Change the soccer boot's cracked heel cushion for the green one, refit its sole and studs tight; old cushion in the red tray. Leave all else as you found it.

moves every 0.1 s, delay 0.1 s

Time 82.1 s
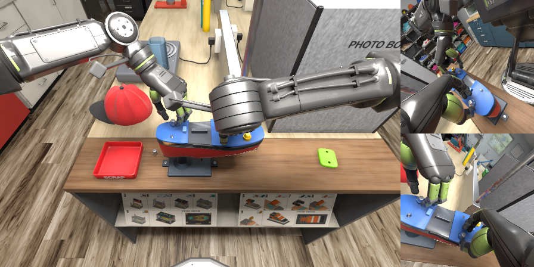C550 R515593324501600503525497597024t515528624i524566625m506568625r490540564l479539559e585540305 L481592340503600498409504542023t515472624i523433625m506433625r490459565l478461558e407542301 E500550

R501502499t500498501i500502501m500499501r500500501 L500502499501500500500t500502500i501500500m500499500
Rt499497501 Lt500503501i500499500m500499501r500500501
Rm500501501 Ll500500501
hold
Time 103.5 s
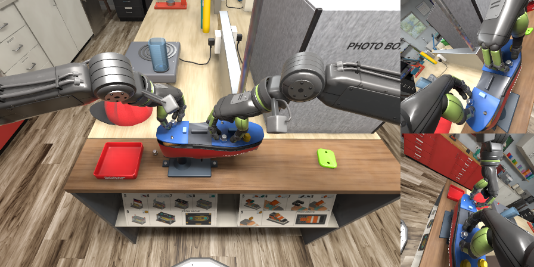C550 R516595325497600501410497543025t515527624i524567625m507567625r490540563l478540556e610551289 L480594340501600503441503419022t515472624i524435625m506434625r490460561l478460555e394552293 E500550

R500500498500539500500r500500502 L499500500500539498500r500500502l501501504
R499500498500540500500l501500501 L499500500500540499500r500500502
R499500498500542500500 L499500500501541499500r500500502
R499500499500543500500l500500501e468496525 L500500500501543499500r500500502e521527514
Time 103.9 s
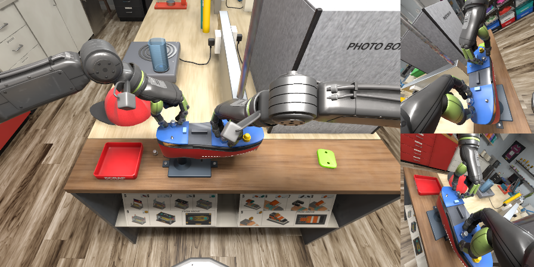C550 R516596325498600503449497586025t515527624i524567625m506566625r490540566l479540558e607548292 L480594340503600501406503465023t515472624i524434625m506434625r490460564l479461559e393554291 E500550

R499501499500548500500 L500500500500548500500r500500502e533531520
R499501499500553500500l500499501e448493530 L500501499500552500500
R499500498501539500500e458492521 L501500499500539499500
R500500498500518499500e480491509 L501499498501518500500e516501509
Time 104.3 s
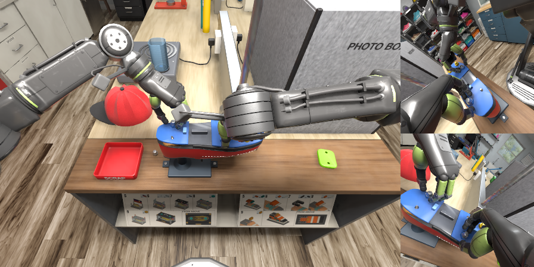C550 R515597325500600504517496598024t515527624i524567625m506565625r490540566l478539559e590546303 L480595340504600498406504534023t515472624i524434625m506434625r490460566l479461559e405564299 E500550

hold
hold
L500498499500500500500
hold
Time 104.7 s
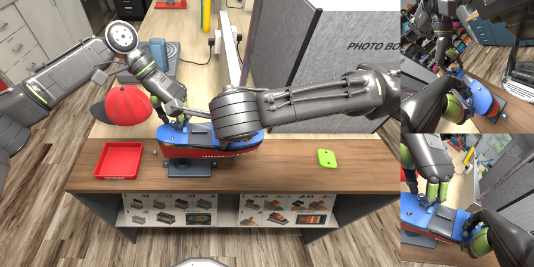C550 R515597325501600504525496597025t515527624i524567625m506566625r490540566l478539560e585544306 L480595340503600499409504542023t515472624i524434625m506434625r490460566l479461559e408564301 E500550

hold
hold
Rt500504500i500496500m500495500 Lt500496500i500504500m500504500
R500498499500499500500 L500498499500499500500
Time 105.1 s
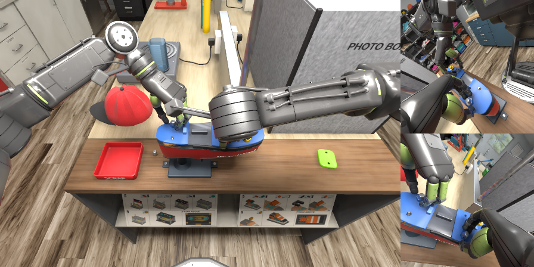C550 R515597325501600503525497597024t515527624i524567625m506566625r490540566l478539560e585544305 L480595340504600498409504542023t515472624i524434625m506434625r490460566l479461559e408564301 E500550

R500498499500498500500t500504500i500496500m500495500 L500498500500498500500i500505500
R501499499500498500500t500504500i500496500m500495500 L500499500500498500500t500497500i500505500m500499500
R501499499500497500500i500496500m500495500 L500499499501497500500t500497500i500501500
R500499499500496500500t500504500i499500500m500499499 L500499499501496500500i499499499
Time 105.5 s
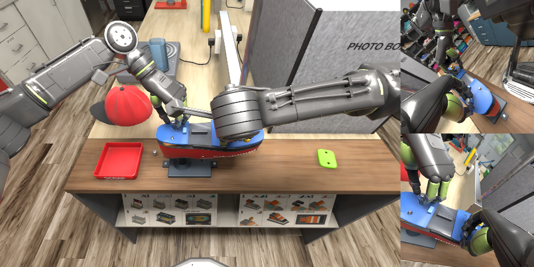C550 R515597325501600503522497597014t515532624i524562625m506560626r490540566l478539560e585544305 L480595340504600498408504539015t515468624i524438626m506436625r490460566l479461559e408564301 E500550

R500499499501493500500t500505498i499497499m500497498r500500499 L500499499500493500500t500499500i499503499m500501500
R500499499501487500500t501511496i499494498m500495497r500500497l501501498 L500499499500487500500t501494498i499507499m500504499r500500498l500500499
R501499499500471500500t502516494i499491497m500492496e531499484 L501500499500471501500t501493498i499508499r500500497l501500497
R501499500499456500500r500500497l501501497 L501500499500455501500t501494498i499506498e470495481
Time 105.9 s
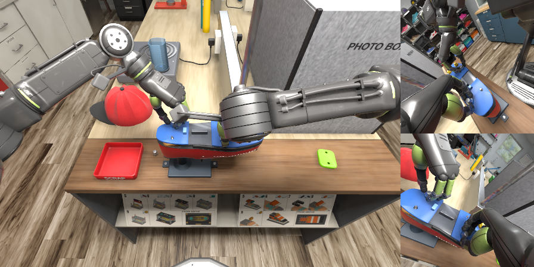C550 R515597325500600504506496600012t515533624i524562625m506559625r490540564l479539558e589544304 L480595340503600499403504524013t515467624i524439626m506438625r490460565l479461559e405564299 E500550

R501499500500451500500m500493497r500500497 L500499498500451500500t501492498i499507498m500503499r500500497l501499497
R501499500500453501500t500515495l500500498e535499473 L501499498500454500500t502490497r500500497
R501499500500456501500i498491497r500500497l500500498 L501500499500457500500t503488496i498508497m500504498l500500498
R500499500500460501500l500500498 L501499499500460499500t503486496m500505498r500500497l500500498e497501497
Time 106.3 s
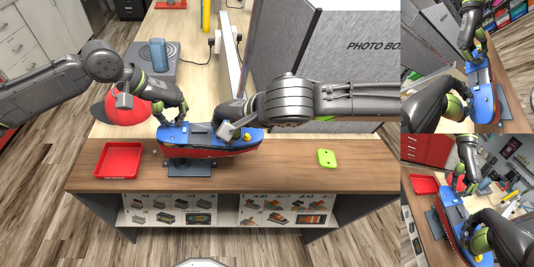C550 R515596325498600502440497580011t516534623i524562625m506558625r490540561l479540556e606543293 L480595340502600502410503456012t514467624i525440626m506438625r490460561l479460555e394561292 E500550

R500499500500463501500r500501497l500501498 L501499500500462499500t504485495i498508497m500506498l500500498
R500499500500464500500 L501499500500463500500r500499497l500499498
R500499500500463500500r500501498l500501498 L501499500500463501500m500505498l500499498
R500499500500462500500e492526510 L501500500500462501500
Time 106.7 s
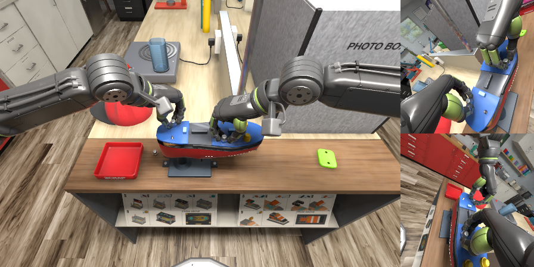C550 R515596326497600501407497536011t516534624i524562625m506558625r490541558l478541553e610544289 L480595340502600503448504415012t514466624i524440625m506439624r490459558l479460553e394562292 E500550

R499499499500461500500t499514495r500501498l500501498e486539513 L501500501500461501500r499499499l500499499
R500499499500455500500e475536519 L501500501500455501500
R499500499500448500500 L501500501499447501500e548493527
R499499499500459500500r499502499 L501499501500459501500t503484495r500499499e537490520
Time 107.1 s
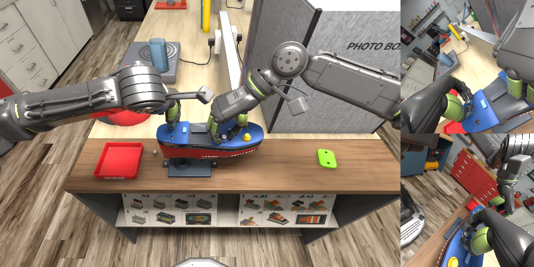C550 R515596326497600498404496474011t516534623i524562625m506558625r490542556l478542551e603557295 L481595340500600503509503400011t514467624i524441625m506439624r490459557l478458551e405562300 E500550

R500499499501481500500 L500499500501482501500
R500499498501496500500 L499499499500495501500i499504498r500498499
hold
hold
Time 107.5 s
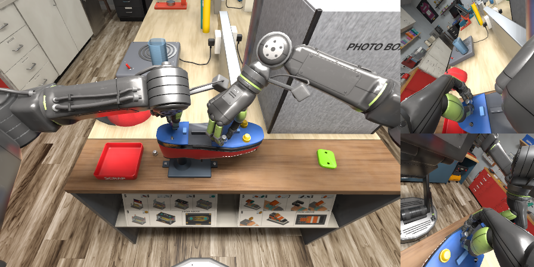C550 R515597326496600498414496449011t515534623i524561625m506558625r489543556l478542551e596559300 L481595340499600504535504406011t515466624i524442624m506439624r490457556l478458551e415560305 E500550

Rt500513496i499493498m500494498 L499500500499501501500t503486495i499505499e498495500
R500499499500503499500t500506498i499497499m500497499 L499499500500503501500t501493498i500502500m500502499e498490500
R501498499500508500500t500499500i500501500m500501500 L499498500500507500500t500501500i500499500m500499500e493486498
R501497499500514500500t500497500i500503500m500502500 L499498499499514500500t500502500i500497500m500497500
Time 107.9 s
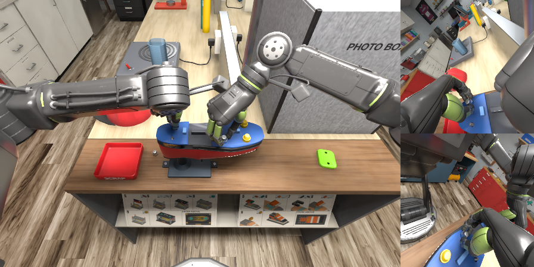C550 R515597326497600498413496451012t515533624i524561625m506558625r489543556l478542551e596559299 L481595340499600504533504406012t515467624i524442625m506439624r490457556l478458551e415558305 E500550

R501496499501529500500t500496500i500504500m500504500 L499497499499530500500t500503500i500496500m500496500
R501496499501544500500 L498496499499544500500m500498500
R501496498500548500500t500499500i500501500e528484479 L497497498500547500500
R500497497500544500500m500502499 L498498498501544499500t500501500i500499500r500501500
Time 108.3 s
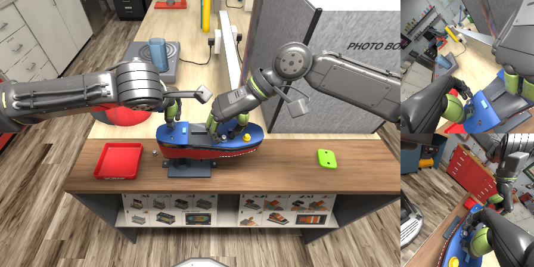C550 R515596326497600500400497499020t515529624i524566625m506563625r489543556l478542551e604557293 L481594340500600503484503401019t515471624i524438625m506435624r490457556l478458551e403555299 E500550

R499498498500540501500t500499501m500503500r500499502l500500503 L498499499500541499500i500498500m500499501r500502504l500502504
R499500498500539501500m500503500r500498506l501498505e504488496 L498500500500540499500t500502500i500497500r500501504l500501503
R500500499500539500500i500501500r500498504l501497505 L499500500500539499500r500501503l501502506
R500500499500539500500t500499500r500498506l501498504 L499500500500539499500m500499500r500501506l501501504
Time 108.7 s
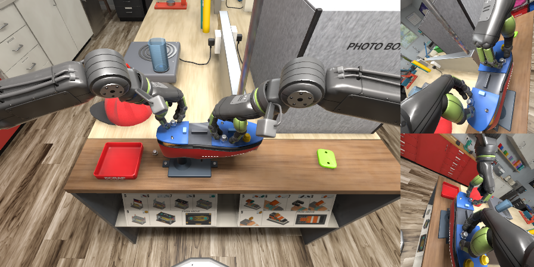C550 R515595325497600502413497550022t515528624i524565625m506565625r490542558l478541553e610550289 L480594340502600503435503424021t515472624i524436625m506435625r490458559l478460554e393556292 E500550

R500500498500541500500r500499505l500500503 L499500500500540499500l501501504
R499500498500543500500l500500502e475496521 L499500500500542499500r500501505
R499500499500545500500l500500502 L500500500500544500500r500500502e523521515
R499501499500549500500r500500501l501500501 L500501499501549500500r500500501l500500501
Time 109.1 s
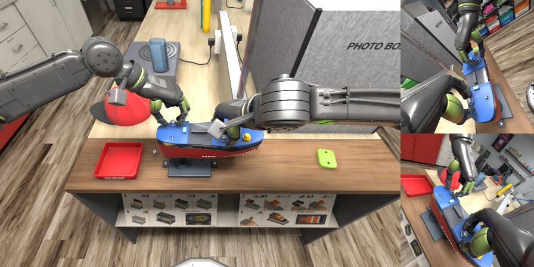C550 R515596325499600503465497594024t515528624i524566625m506566625r490540565l478539558e604548295 L480594340503600500402503481023t515473624i524434625m506434625r490460565l479461559e394558293 E500550

R499501499500552500500l501500501e448496529 L500501499500552499500
R499500498500537499500e460493520 L500500500500537499500
R500499498500516499500e481491508 L500499499501517500500e515500508
R501499498500504500500 L500498498
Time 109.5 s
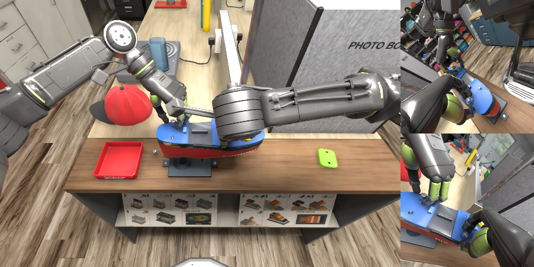C551 R515596325501600504524496597024t515528624i524566625m506566625r490540566l479539559e586547305 L480595340504600498409504540023t515473624i524434625m506434625r490460566l479461560e408564300 E500550

hold
hold
hold
hold
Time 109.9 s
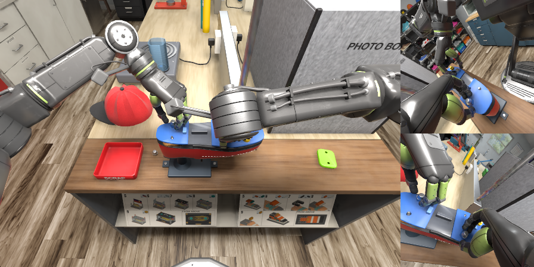C550 R515596325501600503525497597024t515528624i524566625m506566625r490540566l479539559e585545306 L480595340503600499409504542023t515473624i524434625m506434625r490460566l479461560e408564301 E500550

hold
R500499499t500505500i499495500m500496500e500496500 L501499499500499500500t500496500i500503500m500504500
R500499499500499500500e500490499
R500499499500498500500t500505500i500495500m500495500e501489498 L500500498500498500500t500496500i500503500m500505500
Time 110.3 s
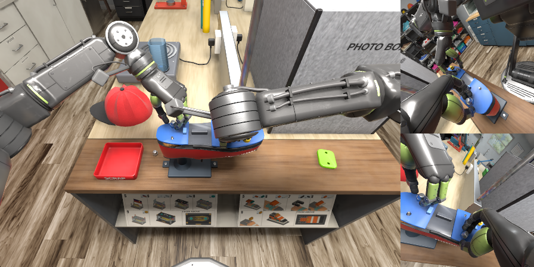C550 R515597325501600503525497597019t515530624i524564625m506564625r490540566l479539559e585545305 L480596340503600499409504541020t515471624i524436625m506436625r490460566l479461560e408564301 E500550

R500500499500498500500t500504500i500495500m500495500e501494499 L500500498500498500500t500497500i500503500m499500500
R500499499500497500500t500499500i500500499m500495500e502497499 L500498499500498500500t500497500i500503500m500499500
R500499499500496500500t500501500i500498500m499500500e504497498 L500499499500496500500t500497501i500503501
R500500498500493500500t501508498i499496499m500498499e507502497 L500500499500493500500t500499500i500499500
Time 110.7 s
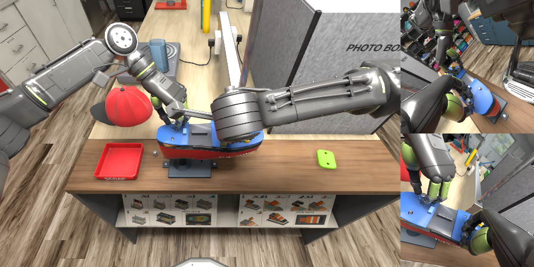C550 R515597325501600503521497598015t515531625i524562625m506559626r490540566l479539559e585542305 L480596340503600499408504538015t515467624i524439625m506436625r490460566l479461560e408564300 E500550

R500499498500487500500t502515496i499493499m500496498r500500497l500500497 L500499499500487500500t501496498i499502499m500503499l500500499
R501499499500471500500t501513496i499493498l501500497 L501499499500471500500t501491497i499505498m500506498r500500497l501500497
R501499500500456500500t501513496i499492497m500494497r500500497 L501499498500455501500t501493498i499504499m500504499
R501499500500451500500t501514495m500494497r500500497l501501498 L501499498500451500500i499504499r500500497l501499497
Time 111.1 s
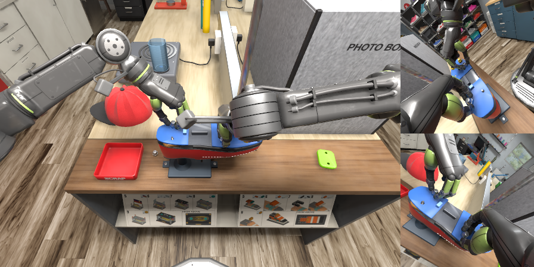C550 R515597325500600503489497599011t515534624i524561626m506559625r490540563l479539557e593542301 L480596340503600499400503506012t515466624i524439625m506438625r490460564l479461558e403565297 E500550

R501499500500453501500t501515495i498492497m500493497l500500498 L501499498500454500500t501492498i499505499m500503499r500500497l501500497
R501499501500456501500t501516494i498491497m499492496r500500497l500500498 L501499499500456500500t502490497m500504499l500500498
R500499501501459501500i498490497r500501497l500500498 L501499499500459500500t503488496i499506498m500505498r500500497l500500498e497500498
R500499501501461501500l500501498 L501499499500462500500t503486496i498506498r500500497l500500498
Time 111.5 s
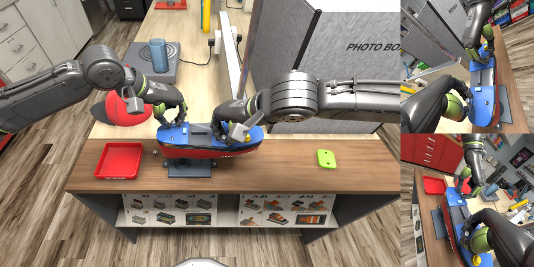C550 R515597325498600501429498570011t516534624i524561625m506559625r490540560l479540554e608544291 L480596340502600502419503442012t514466624i524440625m507439625r490460561l479461555e393562291 E500550

R500499501501463501500m500493497r500501497l500501498 L501499500500463500500t503485495i498507498m499506498l500499498
R500499501501463500500 L502499500500462500500r500499498l500499498
R499499501501462500500t499517495m500494498r500501498l500501498e491522510 L502499500500461501500r500499498
R499499500500461500500e484534514 L501499501500461501500m500505498l500499499
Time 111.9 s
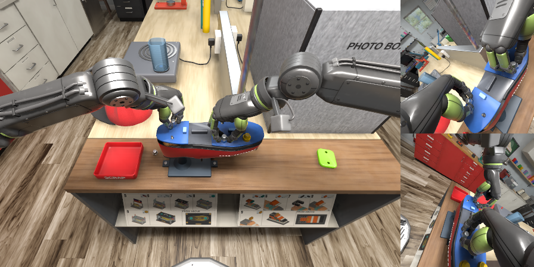C550 R515596326497600501404497529010t516534624i524561626m506558624r490541557l478541552e609546290 L481595340502600503455504411011t514466624i523440625m506439625r490460558l479460552e397563294 E500550

R499500500500455500500 L501499501500455501500
R499500500500448500500t499517494r500502499 L501499501499449501500r499499499l500499499e547493526
R498500499500460500500 L501499501500461501500e537488520
R498500499500481500500 L500499500500482501500
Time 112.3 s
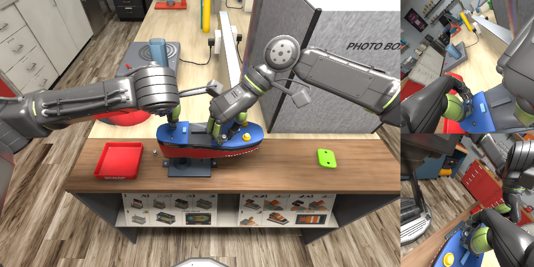C550 R515596326496600498410496457010t516534624i525561626m506558625r490543556l478541551e600556298 L481595340500600503527503404011t513466624i523441625m506439625r490459557l478459551e411562303 E500550

Lt505484495i499505498r500498499
hold
Rt498515495i498491497 Lt505485495m500504498
R499500499500500499500t499507498i499496499m500497499 L500499500t502493498i500502499m500502499r500501500
